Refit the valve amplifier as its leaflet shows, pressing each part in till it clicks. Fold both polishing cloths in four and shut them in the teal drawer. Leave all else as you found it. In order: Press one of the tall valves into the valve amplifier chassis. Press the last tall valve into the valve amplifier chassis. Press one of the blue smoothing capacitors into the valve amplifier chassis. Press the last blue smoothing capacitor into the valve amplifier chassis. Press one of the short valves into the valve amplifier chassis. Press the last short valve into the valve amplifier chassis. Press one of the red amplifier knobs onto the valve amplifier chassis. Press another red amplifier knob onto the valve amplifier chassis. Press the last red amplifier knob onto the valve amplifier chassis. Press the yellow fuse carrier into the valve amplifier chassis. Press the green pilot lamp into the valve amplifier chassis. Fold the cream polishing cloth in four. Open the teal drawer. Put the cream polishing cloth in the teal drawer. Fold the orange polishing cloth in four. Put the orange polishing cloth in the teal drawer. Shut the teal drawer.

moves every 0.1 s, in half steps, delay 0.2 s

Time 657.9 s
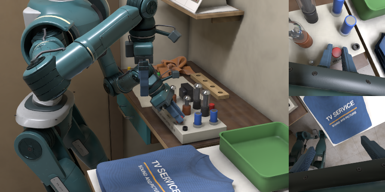C524 R498616521500600500506500400110e445593477 L532678594563576487480500402023e469672661

L498510499501500503500
L498506499
L498500499502500501500
L500496500
hold
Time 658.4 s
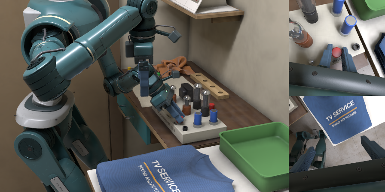C524 R498616521500600500506500400110e445593477 L532678594563577487480500402023e469672660

hold
hold
L500492500
L500486500
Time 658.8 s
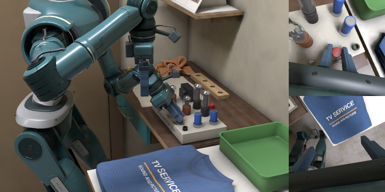C524 R498616521500600500506500400110e445593477 L532678594563577488480500402023e469672660

L500484500
L500488500
L500492500
hold
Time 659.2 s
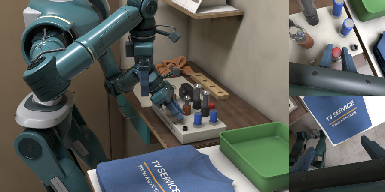C524 R498616521500600500506500400110e445593477 L532676594563577488480500402023e470672659

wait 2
L500504500
L500508500
L500512500
L500514500
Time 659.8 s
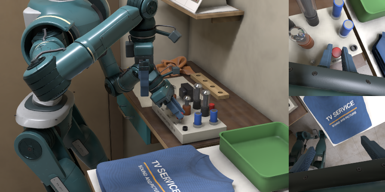C524 R498616521500600500506500400110e445593477 L532675594563577487480500402023e470672659

L500512500
L500508500
L500504500
hold
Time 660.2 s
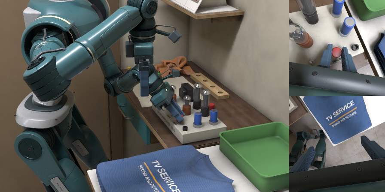C524 R498616521500600500506500400110e445593477 L532677594563577488480500402023e469672659

hold
L498502499
L498506499
L498508499
L498510499499500502500
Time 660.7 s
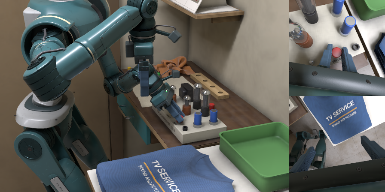C524 R498616521500600500506500400110e445593477 L532678594563577488480500402023e469672660

L498514499
L498518499501500504500
L498522499
L498524499
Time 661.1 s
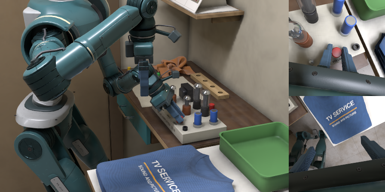C524 R498616521500600500506500400110e445593477 L532678594563576487481500402023e468672660

hold
L497524501502502507500
hold
hold
L498518499503500503500
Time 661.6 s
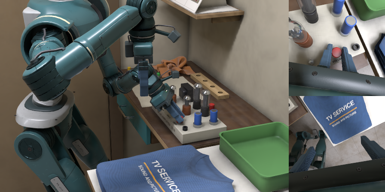C524 R498616521500600500506500400110e445593477 L532678594563576487480499402023e468673660

L500512500
L500504500501500503500
L501500498500500500500
L501498498
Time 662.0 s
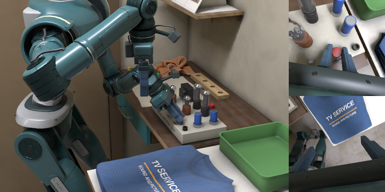C524 R498616521500600500506500400110e445593477 L532678594563576487480500402023e468673660

hold
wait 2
L500498500
hold
hold
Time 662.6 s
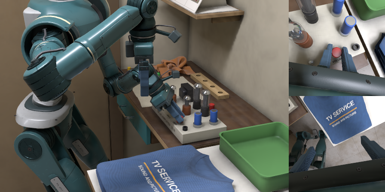C524 R498616521500600500506500400110e445593477 L532678593563577488480500402023e469673660

hold
L500494500
L501488498
L501484498e511496497
L501486498
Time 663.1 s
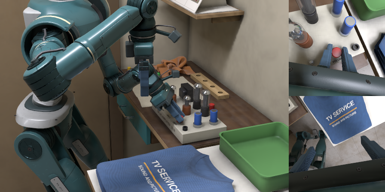C524 R498616521500600500506500400110e445593477 L532678594563577487480500402023e469672660

hold
L500498500
hold
hold
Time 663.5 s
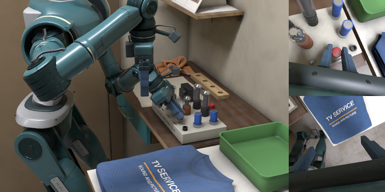C524 R498616521500600500506500400110e445593477 L532675593563576487480500402023e470672659

L499504502
L499508502
L500510500
L500510500
hold
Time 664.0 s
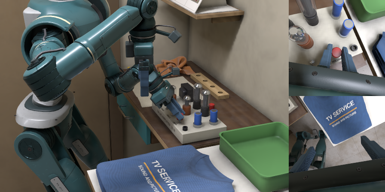C524 R498616521500600500506500400110e445593477 L532676593563576487480500402023e470672659

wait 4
L501502498
hold
hold
hold
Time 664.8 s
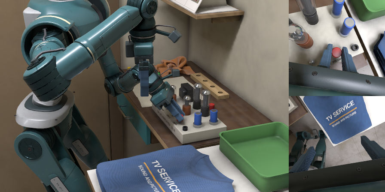C524 R498616521500600500506500400110e445593477 L532677593563577487480500402023e470672660

L500502500
L500504500
hold
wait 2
L501502498
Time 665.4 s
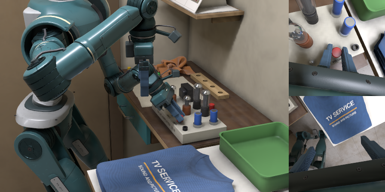C524 R498616521500600500506500400110e445593477 L532677593563576487480500402023e469672660

hold
L501502498
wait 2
L500502500
hold
L501502498
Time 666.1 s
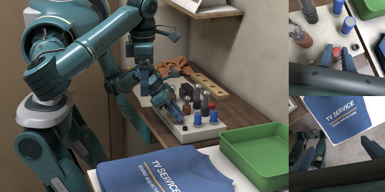C524 R498616521500600500506500400110e445593477 L532678593563577487480500402023e469672660

hold
hold
L501492498
L501484498
L501474498
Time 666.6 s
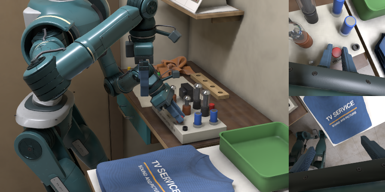C524 R498616521500600500506500400110e445593477 L532678593563577488480500402023e469672660

L501468498
L500472500
L499480502
L500488500
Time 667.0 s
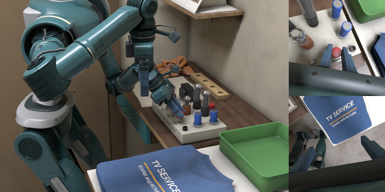C524 R498616521500600500506500400110e445593477 L532673593563576487480500402023e471672658

hold
hold
hold
L499504502
L499510502
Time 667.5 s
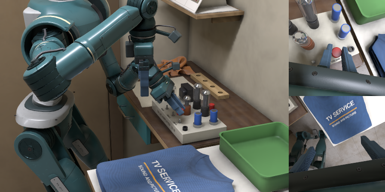C524 R498616521500600500506500400110e445593477 L532671593563577487480500402023e472671657

L500516500
L500520500
L500522500
L500522500
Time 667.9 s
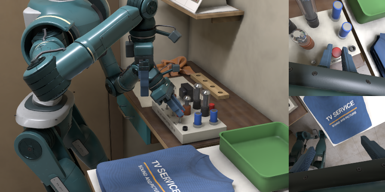C524 R498616521500600500506500400110e445593477 L532673593563577487480500402023e471671658

L500518500
L500514500
L500510500
hold
